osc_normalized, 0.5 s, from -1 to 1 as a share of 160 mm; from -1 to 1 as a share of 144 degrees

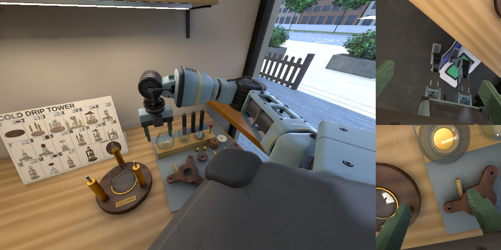R 496 -298 194, 1 0 -100, -50 -87 -1, 73. L 329 159 404, 0 0 -100, 0 -100 0, 110. Base. Head -50 38. Camera 155 -66 555, 51 -60 -62, -77 -64 0

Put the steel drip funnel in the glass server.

[-0.170, -0.714, -0.147, 0.000, 0.003, -0.085, -0.33, 0.000, 0.000, 0.000, 0.000, 0.000, 0.000, -1.00, 0.000, 0.000, 0.000, 0.000, 0.000]
